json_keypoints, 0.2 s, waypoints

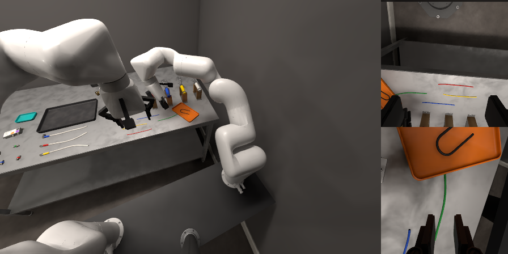R 561 -103 97, -31 -25 -92, -92 -19 36, 22. L 317 42 291, 0 0 -100, 0 100 0, 89. Camera -34 -29 647, 55 -23 -81, -39 -92 0
{"right": {"points": [598.1, -72.8, 206.8, 580.5, -99.0, 89.1, 542.2, -106.9, 104.0]}, "left": {"points": [317.4, 42.2, 411.1, 317.5, 96.6, 291.0, 317.4, -12.4, 291.1]}}

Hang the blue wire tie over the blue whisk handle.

{"right": {"points": [591.7, -56.4, 210.1, 584.8, -73.7, 89.7, 544.4, -78.3, 99.9]}, "left": {"points": [317.5, 42.2, 411.1, 317.5, 96.6, 291.1, 317.5, -12.4, 291.1]}}
